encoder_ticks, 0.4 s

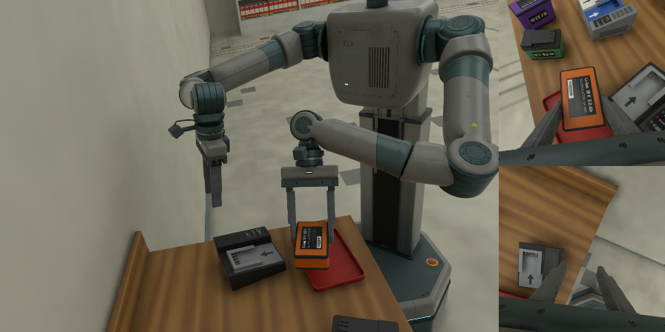R joints 82 26 -72 88 71 -103 -93, 707 -155 156, 15 -8 -99, -50 -87 -1, 62. L joints 67 21 -72 108 -140 113 99, 659 110 92, 46 25 -85, 49 -87 0, 75. Torso joints 733. Camera 1195 489 684, -61 -61 -50, -63 76 -16
2978,2347,1224,3045,2861,881,990,62,2813,2286,1230,3273,450,3334,3177,75,733

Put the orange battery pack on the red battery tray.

2978,2347,1225,3046,2861,881,990,62,2895,2253,1114,3251,584,3384,3491,64,733
